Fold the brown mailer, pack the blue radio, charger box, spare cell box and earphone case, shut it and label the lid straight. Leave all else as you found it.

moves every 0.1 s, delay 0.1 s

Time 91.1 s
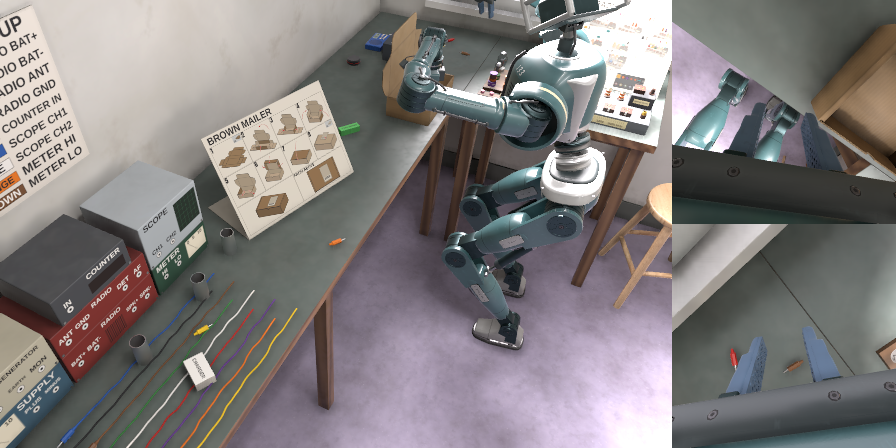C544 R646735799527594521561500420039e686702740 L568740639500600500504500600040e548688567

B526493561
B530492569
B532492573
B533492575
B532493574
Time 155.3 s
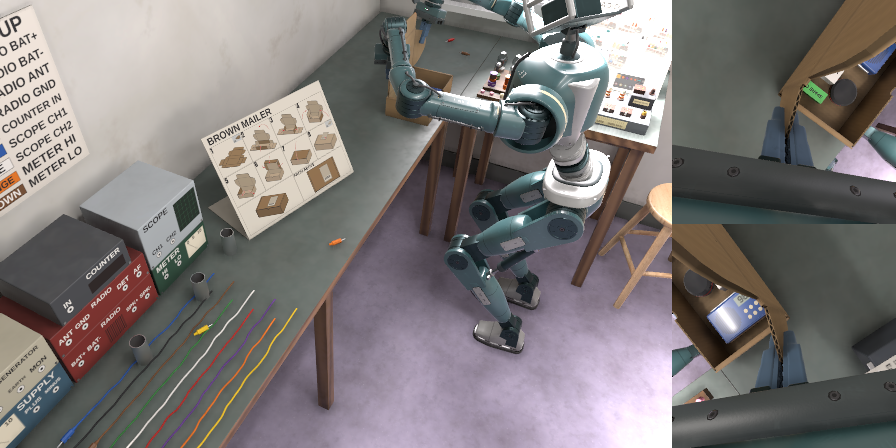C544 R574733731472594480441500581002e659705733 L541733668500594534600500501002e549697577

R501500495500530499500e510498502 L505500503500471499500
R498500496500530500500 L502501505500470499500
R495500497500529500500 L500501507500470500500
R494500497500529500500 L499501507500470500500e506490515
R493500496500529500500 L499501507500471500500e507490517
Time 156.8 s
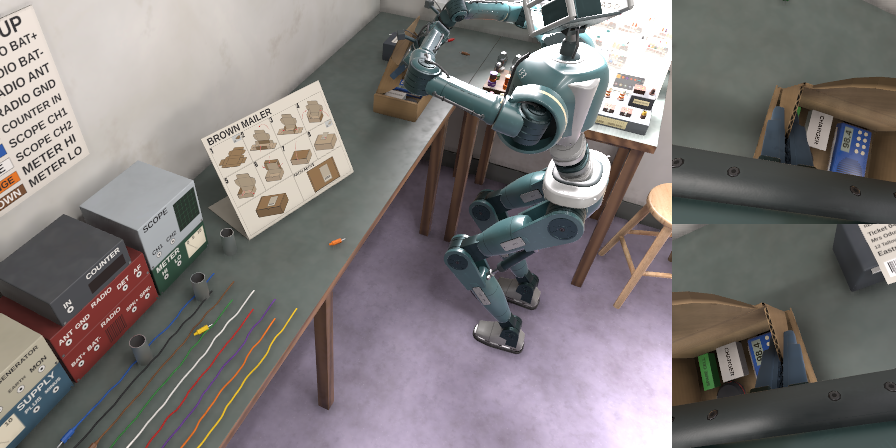C544 R570738725441573534554505584002e671709735 L544737675437573527535496594002e555689590

R503516502513501524500e529516500 L501519497513500523500e500509504
R502518503512502524500e523517499 L500520498513499523500e502512510
R500519504512502524500 L498521499513499523500e504517514
R498521506513501524500 L496523500513499523500e505524516
R499516505510501518500 L497518500510500518500e506522515
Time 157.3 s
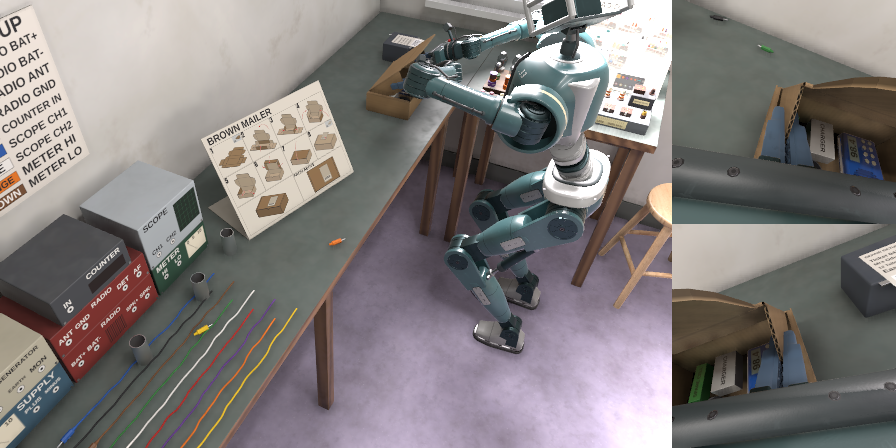C544 R570746724418536545551509586002e681717735 L544745675415536538538492592002e556694594

R500508503505501509500 L499511499506500509500e503512507
hold
hold
R501501503
R501501503499501500520 L500502498500500499538
hold
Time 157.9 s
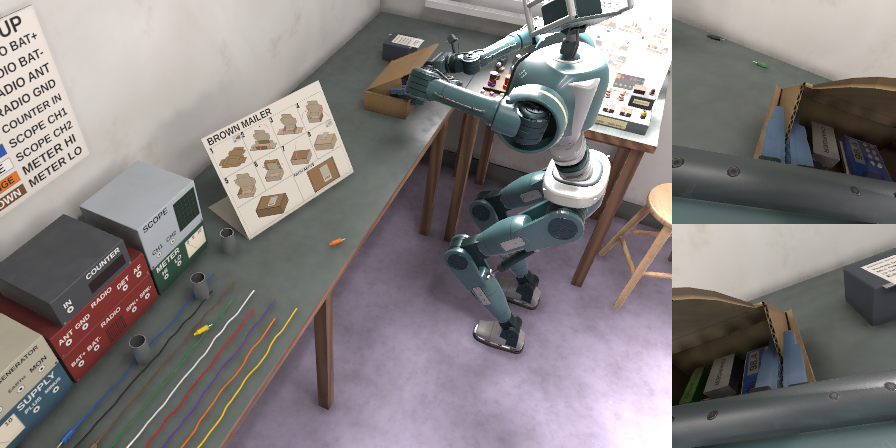C544 R570749725414522546549510586003e682723734 L544749675411522540539490592002e558699599

hold
hold
hold
hold
hold
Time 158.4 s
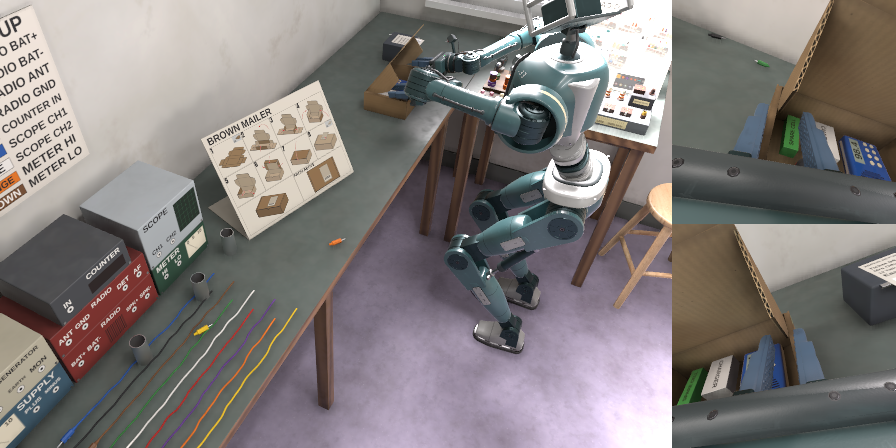C544 R570750725415523547550511586022e682723734 L544749675411523540539490592039e558699598

hold
R504498497 L504498498
R512495493 L512495494
R519492490 L519492491
R521491489 L522491491
R521483495501500499500 L516491489504501497500e496494493
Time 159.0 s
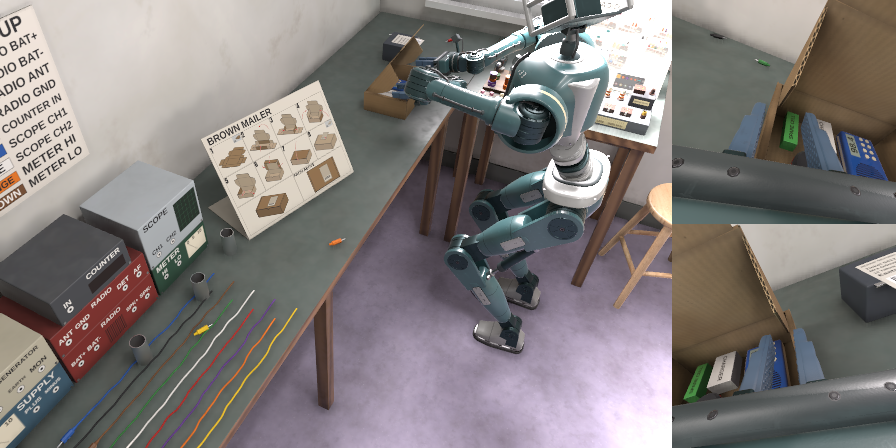C544 R574748723415523547550510586022e685721734 L548747673411523540539490592040e558699598

R523470506501499498500 L505491484511502490500e487494476
R521460513502497494500 L498491483517503484500e482498464
R515457512505492487500 L497494488519503480500e481504459
R507458508507488481500e517484496 L498497493520503478500e484509461
R498460503508485479500 L498498494520502477500
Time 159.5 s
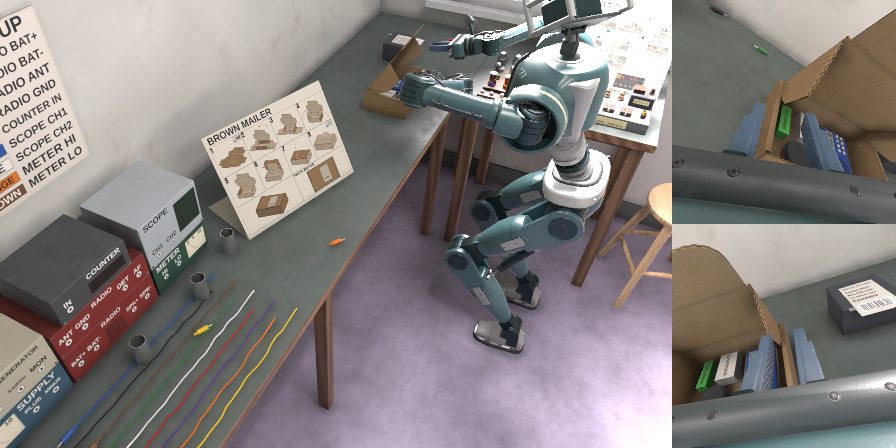C544 R585732725415529543546502589022e700710733 L552743666419531549537463585040e552698586

R492465498509482478500 L499498495519501475500
R488465495509480478500 L498498496518500473500
R487469494509478479500e472479506 L498499496518500472500e494516463
R486470493508476480500e469476505 L498499496517499472500e497521463
R486471493508476481500 L498499497515499471500e500526466
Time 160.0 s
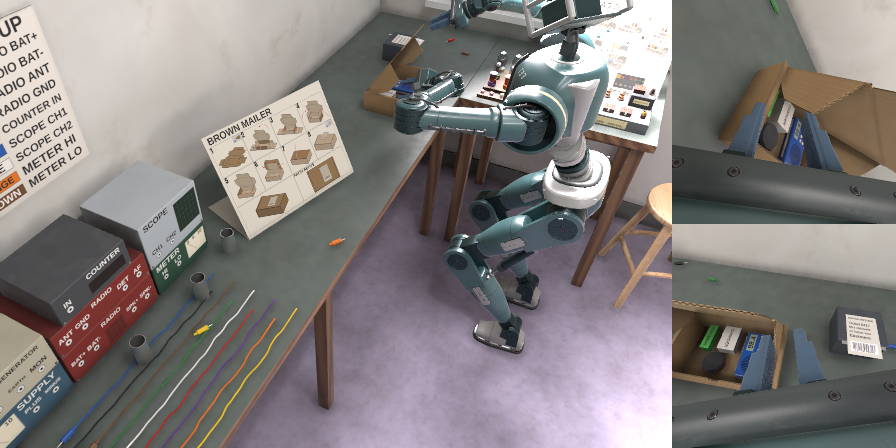C544 R580711725421558521506474596022e690701735 L551742663440546565507422562040e546708562

R484475490507475482500 L496501498514498470500e503529471
R480479487507474484500 L495499499513497470500e503520474
R476487482506473485500 L496500500511497470500
R472495478505472486500 L496500502509497469500
R470503476504471488500 L495501502508496468500
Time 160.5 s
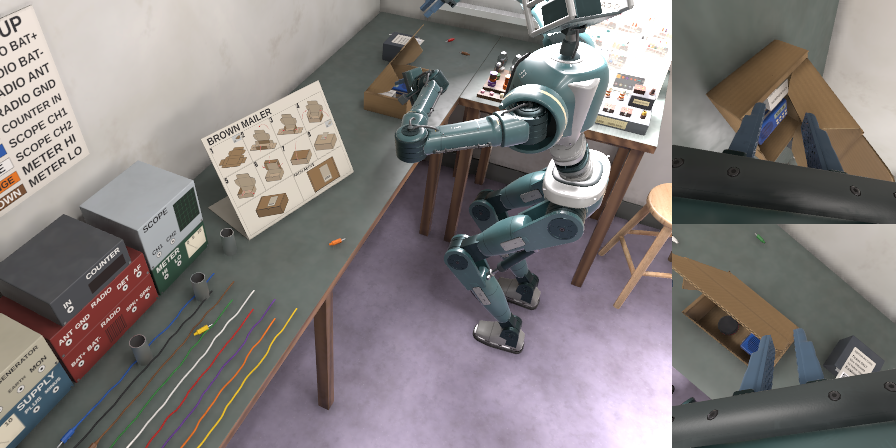C544 R571701719436577498459468585022e670695735 L549742662462556574464418544040e547717551

R468510474503471489500 L495501502506495468500
R466514471502472490500 L496502503504495468500
R463514470501475492500e449493476 L496502504503495468500e500502499
R464513472500482495500 L496502504501494468500
R467510476500490498500 L495501505500494468500
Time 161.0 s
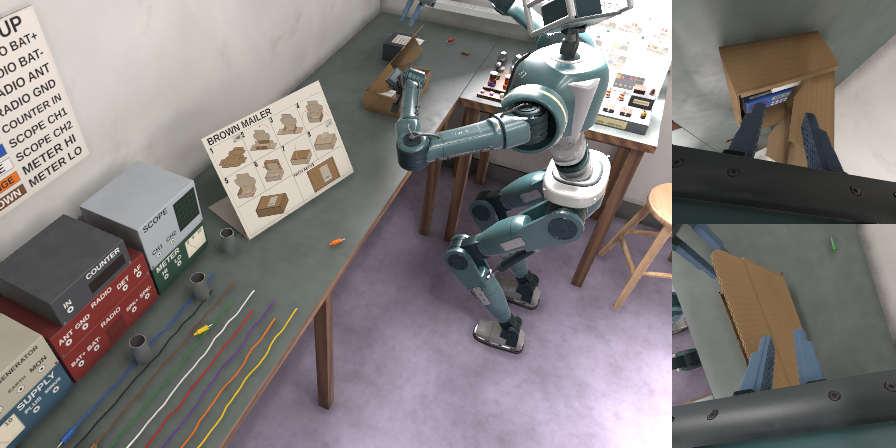C544 R554705705460588474417478552022e643691725 L547743664490562578420449531040e548720547

R474509482500496500500 L496503506498494467500
R481506488 L494503506497495470500
R491503495 L491503508497496477500
L489503509498497486500
R500500500 L493502506499499493500
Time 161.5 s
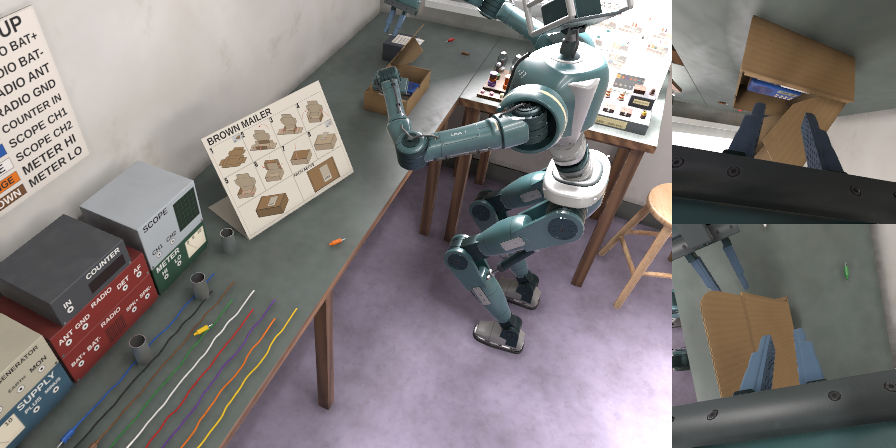C544 R542709697464589471412479544022e630690717 L543744667516563576402498522040e548723553

R500500500500500500500 L497501502499500498500
hold
hold
R501501499500500500536 L501504505500500501530
R502502499 L500506509
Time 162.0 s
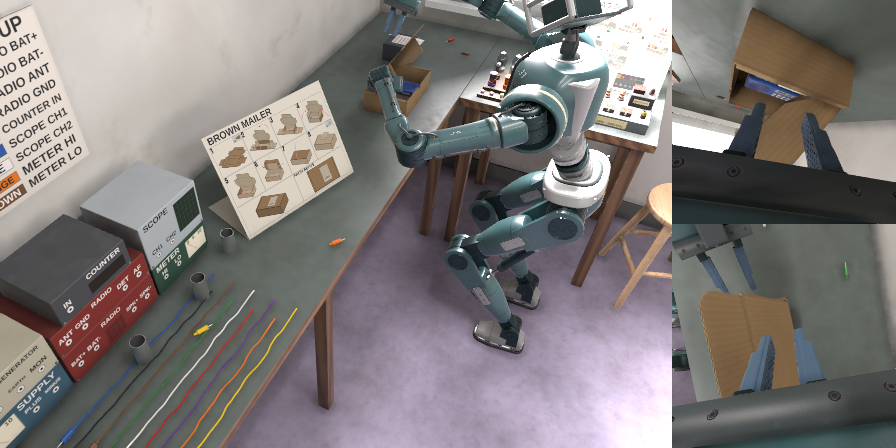C544 R542709697464589471412479544022e630690717 L541745669519563575402505521040e548723556

R502503499 L500508512500499500500
R502503499 L500508512
R502502498 L502512514
R502502498 L502515515
R502503498 L502513510
